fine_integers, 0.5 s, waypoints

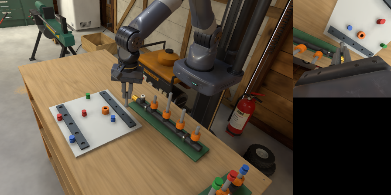R 577 70 111, -1 0 -100, 76 -65 -1, 11. Base. Camera 928 588 577, -53 -60 -60, -79 60 10
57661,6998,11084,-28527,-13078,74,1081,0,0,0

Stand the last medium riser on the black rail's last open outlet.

49367,6147,14043,-29985,-9303,9,740,1,6,0
